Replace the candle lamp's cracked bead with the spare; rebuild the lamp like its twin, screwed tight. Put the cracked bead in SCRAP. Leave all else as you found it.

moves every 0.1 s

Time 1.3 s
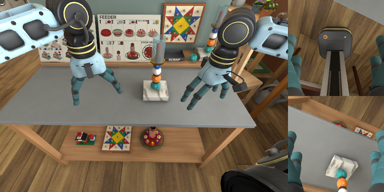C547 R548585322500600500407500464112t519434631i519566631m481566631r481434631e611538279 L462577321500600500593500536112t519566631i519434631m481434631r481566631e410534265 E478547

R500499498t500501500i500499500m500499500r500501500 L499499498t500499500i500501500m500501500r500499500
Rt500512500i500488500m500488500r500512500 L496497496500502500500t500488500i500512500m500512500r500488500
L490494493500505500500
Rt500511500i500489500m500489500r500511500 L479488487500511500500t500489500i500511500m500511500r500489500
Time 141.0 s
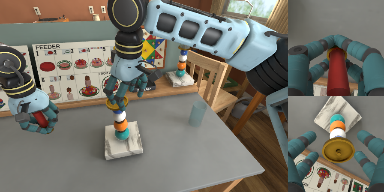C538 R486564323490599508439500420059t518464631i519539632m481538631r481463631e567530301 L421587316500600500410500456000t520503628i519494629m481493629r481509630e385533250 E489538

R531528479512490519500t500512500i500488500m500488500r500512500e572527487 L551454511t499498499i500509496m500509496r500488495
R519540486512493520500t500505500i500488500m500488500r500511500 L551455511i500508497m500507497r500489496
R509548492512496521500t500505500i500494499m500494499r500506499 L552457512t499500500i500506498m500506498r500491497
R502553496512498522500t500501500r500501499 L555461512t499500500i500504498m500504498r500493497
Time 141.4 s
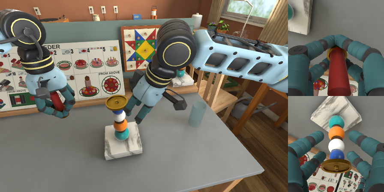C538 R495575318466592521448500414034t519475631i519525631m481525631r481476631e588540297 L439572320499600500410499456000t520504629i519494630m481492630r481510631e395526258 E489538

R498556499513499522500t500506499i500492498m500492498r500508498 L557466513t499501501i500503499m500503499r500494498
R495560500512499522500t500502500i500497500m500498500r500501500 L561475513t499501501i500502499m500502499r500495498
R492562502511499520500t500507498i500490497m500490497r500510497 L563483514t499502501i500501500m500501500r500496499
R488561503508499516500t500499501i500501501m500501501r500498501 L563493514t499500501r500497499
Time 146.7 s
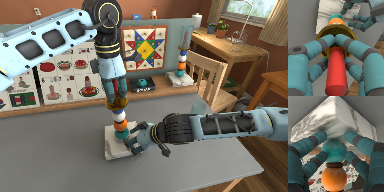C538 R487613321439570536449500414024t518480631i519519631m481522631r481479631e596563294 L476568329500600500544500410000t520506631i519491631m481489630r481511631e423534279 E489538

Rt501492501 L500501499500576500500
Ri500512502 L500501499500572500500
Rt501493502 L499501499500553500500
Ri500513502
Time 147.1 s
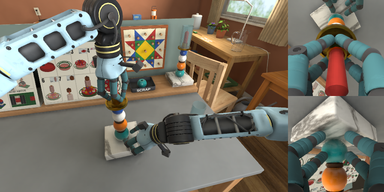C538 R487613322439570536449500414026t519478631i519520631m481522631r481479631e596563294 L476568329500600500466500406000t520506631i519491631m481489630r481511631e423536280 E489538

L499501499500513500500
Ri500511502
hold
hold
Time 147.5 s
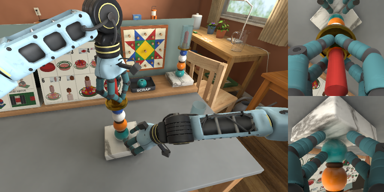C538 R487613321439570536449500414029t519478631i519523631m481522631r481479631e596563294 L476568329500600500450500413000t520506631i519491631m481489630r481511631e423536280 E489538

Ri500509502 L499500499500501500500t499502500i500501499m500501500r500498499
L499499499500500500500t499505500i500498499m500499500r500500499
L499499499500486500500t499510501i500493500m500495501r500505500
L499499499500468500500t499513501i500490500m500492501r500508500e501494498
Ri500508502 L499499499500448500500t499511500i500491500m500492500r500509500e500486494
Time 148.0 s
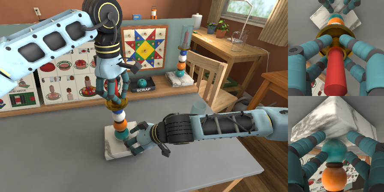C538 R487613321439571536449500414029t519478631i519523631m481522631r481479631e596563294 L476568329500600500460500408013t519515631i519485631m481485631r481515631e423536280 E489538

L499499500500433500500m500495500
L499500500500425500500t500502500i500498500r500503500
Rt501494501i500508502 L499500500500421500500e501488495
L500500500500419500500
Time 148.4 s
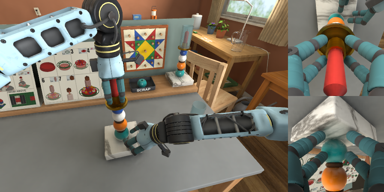C538 R487613321439570536449500414029t519477631i519523631m481522631r481479631e596563294 L476568329500600500534500406024t519520631i519480631m481480631r481520631e423531278 E489538

L500500499500419500500
Rt501495501 L500500499500419500500
Ri500507502 L499500499501419500500
L499499499500419500500e502489494
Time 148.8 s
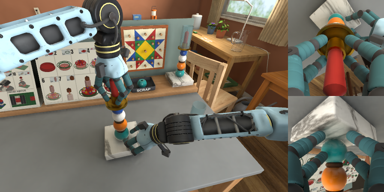C538 R487613321439570536449500414029t519477631i519523631m481522631r481479631e596563294 L476568329500600499590500457024t519520631i519480631m481480631r481520631e423528277 E489538

L499499500500418500500
L500499500500418500500
L500500500500419500500
Rt501496501 L500500499500419500500
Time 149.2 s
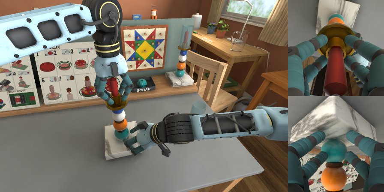C538 R487613321439570536450500414029t519477631i519523632m481522631r481479631e596563294 L476567329500600500585500553024t519520631i519480631m481480631r481520631e424525275 E489538

Ri500507501 L499500499500419500500
L499500499500419500500e505487493
L499500499500419500500
L499499500500419500500
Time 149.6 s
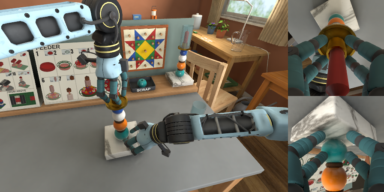C538 R487613322439570536449500414029t519477631i519523631m481522631r481479631e596563294 L476568329500600500514500599024t519520631i519480631m481480631r481520631e425521273 E489538

Rt501496501i500506501 L499499500500418500500
L500499500500418500500
Rt501497501 L500500499500419500500
L500500499500419500500
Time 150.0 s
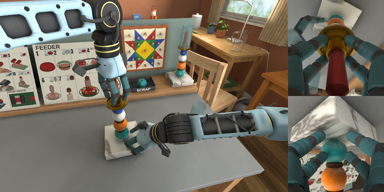C538 R487613322439570536449500414029t519477631i519523631m481522631r481479631e596563294 L476567329500600500431500573024t519520631i519480631m481480631r481520631e427517270 E489538

L499500499500419500500t500495500i500505500m500505500r500495500
Ri500505501 L499500500500419500500
L499500500500423500500t500495500i500505500m500505500r500495500
L499499500500443500500t500495500i500505500m500505500r500495500
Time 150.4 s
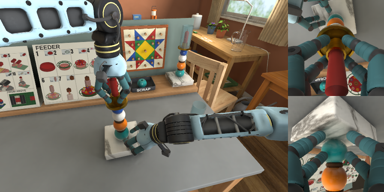C538 R487613322439570536449500414029t519478631i519523631m481522631r481479631e596563294 L476568329500600500400500504016t519516631i519484631m481484631r481517631e430514268 E489538

L500499499500467500500t500495500i500505500m500505500r500495500
Lt500495500i500505500m500505500r500495500
Rt500497500i500504501 Lt500498499i500503499m500503499r500497499
L499500499t500495497i500508496m500509496r500492496
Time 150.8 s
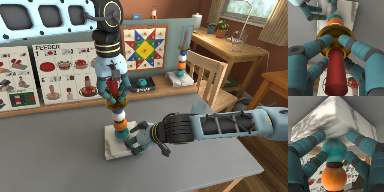C538 R487613322439570536449500414029t519478631i519523631m481522631r481479631e596563294 L476567329500600500406500466006t519511631i519489631m481488632r481512631e431513267 E489538

Lt500492496i500513494m500514493r500487494
L499500499500504500500t500492496i500513494m500514493r500486494
Rt501498501 L499499499500523500500t500495498i500509496m500511495r500489496
Ri500504501 L499499499500546500500
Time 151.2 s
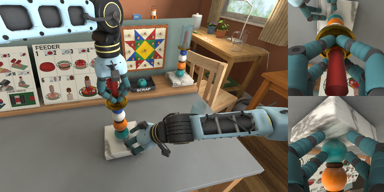C538 R487613321439570536449500414029t518477631i519523631m481522631r481479631e596563294 L476568329499600500404499471000t519508629i519492630m481490630r481510630e431513267 E489538

L499499499500564500500
Rt501498501 L499499499500572500500t499495498i500509496m500511495r500489495
Ri500503501 L499499499500575500500t499494498i500511495m500513495r500487494
L499500499500576500500t499493497i500513494m500515493r500486493
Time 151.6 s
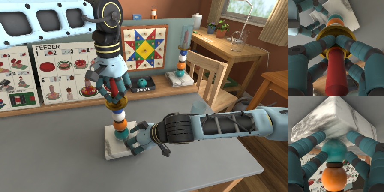C538 R487613321439570536449500414029t518478631i519523631m481522631r481479631e596563294 L476568329500600500409500542000t519507629i519492629m481491630r481510630e428516270 E489538

L499499499500577500500m500515493r500485493e494511507
Ri500502501 L499499500500577500500
L500499500500577500500
Rt501498500 L500499500500577500500t500492497i500514494m500515493r500485493
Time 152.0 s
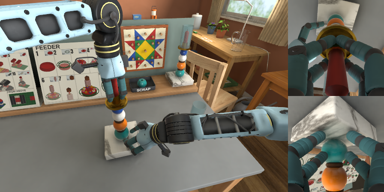C538 R487613321439570536449500414029t519478631i519523631m481522631r481479631e596563294 L476567329500600500461500592000t519507629i519493629m481491630r481509630e426520272 E489538

Rt501499500 L500499499500577500500
Ri500502501 L500499499500577500500
L500500499500577500500
L500500499500577500500e498509505
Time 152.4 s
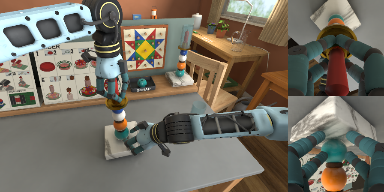C538 R487613321439570536449500414029t519477631i519523631m481522631r481479631e596563294 L476567329500600500551500586000t520506629i519493630m481492630r481509630e424524274 E489538

L500500499500577500500
L500500499500577500500
Ri500501501 L500499499500577500500
Rt501500501 L500499499500577500500
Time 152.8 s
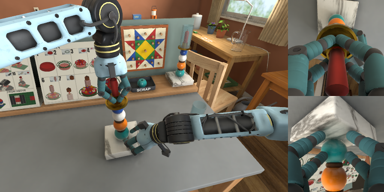C538 R487613321439571536449500414029t519477631i519523631m481522631r481479631e597563294 L476568329500600500598500519000t520506629i519492630m481492630r481509630e423527276 E489538

L500499499499577500500
L500500499499577500500i500515493m500515493r500484493
L500500499500577500500e500507504
Rt500499500 L500500499500577500500
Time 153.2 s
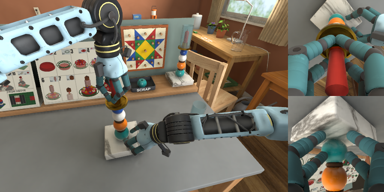C538 R488613321439571536449500414029t519478631i519523632m481522631r481479631e596563294 L476568329500600500580500440000t520506629i519492630m481492630r481509630e423530277 E489538

L500499499500578500500
Ri500499500 L500500499500577500500t499493497i500514493m500514493r500486493
L500500499500577500500
L499500499500573500500t499494497i500512494m500513494r500487494
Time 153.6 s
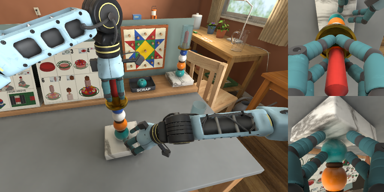C538 R487613321439571536449500414029t519478631i519523631m481522631r481479631e596563294 L476568329500600500508500400000t520506629i519492630m481492630r481509630e423533278 E489538

L499500499500556500500t499499498i500507496m500507496r500493496
L499499499499532500500t499507501i500496500m500496500r500503500
Rt501500500i500499500 L499499499499501500500t499513502i500489501m500489501r500510501
L499499499500474500500t499513502i500488501m500488501r500511501
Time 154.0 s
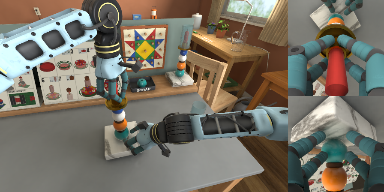C538 R487613321439570536449500414029t518477631i519523631m481522631r481479631e596563294 L476568329500600500464500407007t519512630i519489630m481488630r481512630e423534279 E489538

L499500499500452500500t499510501i500488501m500489501r500511501e500493497
L500500499500437500500t500503500i500494500m500495500r500505500
Rt500501500i500499500 L500500499500429500500i500499500m500499500r500501500
L500500499500425500500
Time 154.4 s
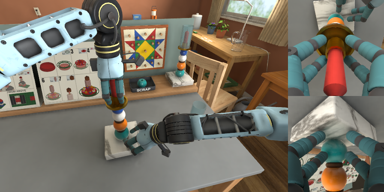C538 R487613321439570536449500414029t519477631i519523631m481522631r481479631e596563294 L476568329500600500522500402026t519521631i519479631m481479631r481521631e423532278 E489538

L499500500500424500500
L499500500500423500500
Ri500498500 L499500500500423500500
Rt501502500 L499500499500423500500e502490496
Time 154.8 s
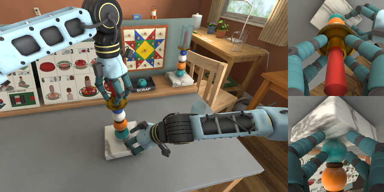C538 R487613321439570536449500414029t518477631i519523631m481522631r481479631e596563294 L476568329500600499587500451025t519520631i519480631m481480631r481520631e423530277 E489538

L500499499500424500500
L499500499500424500500
L500499499500423500500
L499500499500423500500
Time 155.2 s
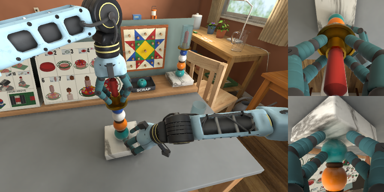C538 R487613322439570536449500414029t518477631i519523631m481522631r481479631e596563294 L476568329500600500595500531025t519520631i519480631m481480631r481520631e423527276 E489538

L500500499500423500500
L499500500500423500500e504488494
Rt501502500 L500499499500424500500
Ri500497500 L499499500500423500500
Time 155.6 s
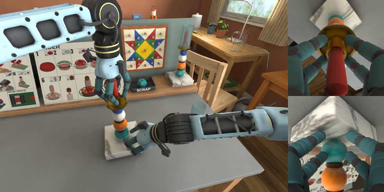C538 R487613322439570536449500414029t519478631i519523631m481522631r481479631e596563294 L476568329500600500540500592025t519520631i519480631m481480631r481520631e424523274 E489538

L499499499500423500500
L499500500500423500500
L499500499500424500500
L500500499500424500500
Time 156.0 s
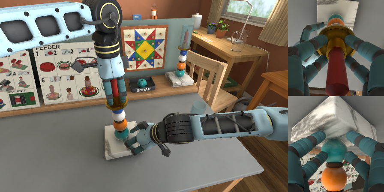C538 R487613322439570536449500414029t519478631i519523631m481522631r481479631e596563294 L476568329500600500468500595025t519520631i519480631m481480631r481520631e425520272 E489538

Rt501503500i500497499 L500500499500424500500e509488493
L500500500500423500500
Ri500496499 L499500500500423500500
Rt501502499 L499499500500423500500t500495500i500505500m500505500r500495500
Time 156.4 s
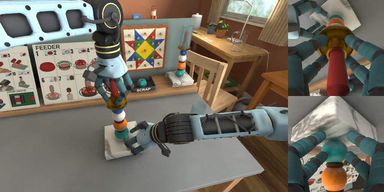C538 R487613322439570536449500414029t519478631i519523631m481522631r481479631e596563294 L476568329500600500405500531025t519520631i519480631m481480631r481520631e428516270 E489538

L499499499500423500500
L499500499500427500500m500505500r500495500
L499499499500447500500t500495500i500505500m500505500r500495500
Ri500495499 L500500500500469500500i500505500m500505500r500495500
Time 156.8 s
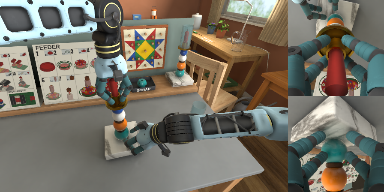C538 R487613322439570536449500414029t519478631i519523631m481522631r481479631e596563294 L476568329499600500411499455014t519515631i519485631m481485631r481515631e431513268 E489538

Rt501503500 Lt500495500m500505500r500495500
Lt500499500i500501500m500502500r500498500
L499500499t500497498i500505497m500506497r500494497
Lt500494497i500510496m500511495r500489495
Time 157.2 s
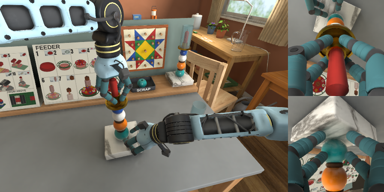C538 R487613322439570536449500414029t519478631i519523631m481522631r481479631e596563294 L476568329499600500417499445007t519511631i519488631m481488631r481512631e432513267 E489538

L499500499500504499500t500493497i500511495m500512494r500488494
L499499499500525499500t500494498i500511496m500512495r500488495e497501501
L499499499500548500500i500509496m500510496r500490496
Ri500494500 L499499499500567500500i500510496r500490496
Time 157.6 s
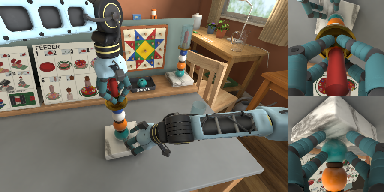C538 R487613321439570536449500414028t519478631i519523631m481522631r481479631e596563294 L476568329500600500410500456002t519508629i519491630m481492630r481509630e431513267 E489538

L499499499501575500500t499495498i500511495m500510495r500489495
L499499499500579500500t499494497i500513494m500512494r500487494
L499499499500580500500t499493497i500514494m500514494r500486494
L500499499500580500500t499492497i500515493m500514493r500485493
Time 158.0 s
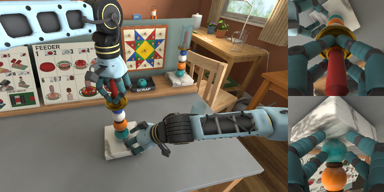C538 R487613321439570536449500414028t519478631i519522632m481522631r481479631e596563294 L476568329500600500406500534001t519508629i519491630m481492630r481508630e428517270 E489538

L499499499500580500500m500514493
Ri500494499 L499499499500580500500m500514493
L499499499500580500500e495511506
L499499499500580500500
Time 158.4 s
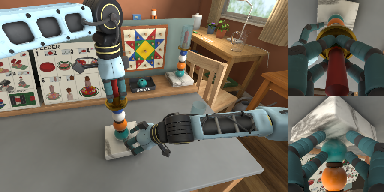C538 R487613321439570536449500414028t519478631i519522632m481522631r481479631e596563294 L476568329500600500476500597000t519507629i519492630m481493630r481508630e425521273 E489538

Rt501503499i500494498 L499499499500580500500
L500499499500580500500
L500499499500580499500
L500499499500581500500
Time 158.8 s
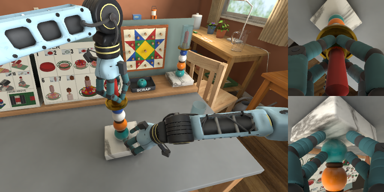C538 R487613321439570536449500414028t519478631i519522631m481522631r481479631e596563294 L476568329500600500559500581000t519507629i519492630m481493630r481508630e424525275 E489538

L500499499500581500500e498510505
Rt500503499 L500499499500581500500
L500499499500580500500
L500499499500580500500
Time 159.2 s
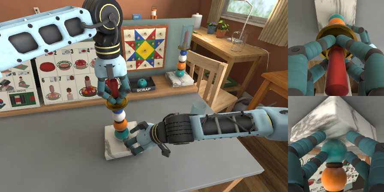C538 R487613321439570536449500414027t519478631i519522631m481522631r481479631e596563294 L476568329500600500600500506000t519507629i519492630m481493630r481508630e423528276 E489538

L500499499500580500500
Rt501502500 L500499499500580500500
L499499499500580500500e500506503
L500499499500580500500
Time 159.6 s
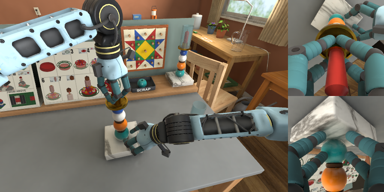C538 R487613321439571536449500414027t518478630i519522631m481522631r481479631e596563294 L476568329500600500576500436000t519507629i519492630m481493630r481508630e423531278 E489538

L500499499500580500500
L500499499499581500500
Rt501502500 L499499499500577500500r500485493
Ri500495500 L499499499500558500500t499497498i500509496m500508496r500491496
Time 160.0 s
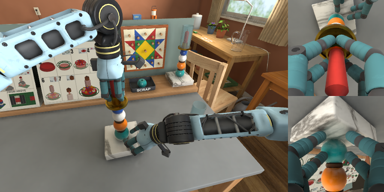C538 R487613321439571536449500414027t519479631i519522631m481522631r481479631e596563294 L476568329500600500500500400000t519507629i519492630m481493630r481508630e423533278 E489538

Rt501502501 L499499499500533500500t499506501i500497500m500496500r500503500
Rt501501501 L499499499500501500500t499512501i500489501m500488501r500511501
L499499499500475500500t499512502i500489501m500488501r500512501
L500499499500452500500t500510501i500489501m500488501r500512501
